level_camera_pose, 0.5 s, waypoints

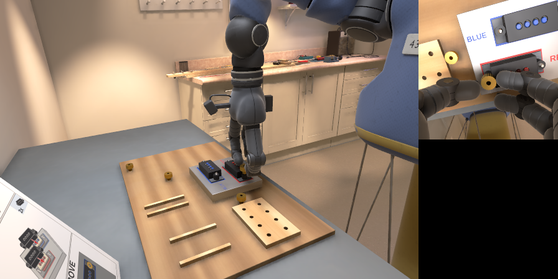R 66 262 504, 0 100 0, -11 0 99, 16, tips 0 -20 158, 15 19 160, -15 18 160. Camera 319, -2 36 93, 100 6 0
R517566376500600500489500599016t500500500i500500500m500500500

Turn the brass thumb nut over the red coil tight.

R516566377500600500414500550016m500500499
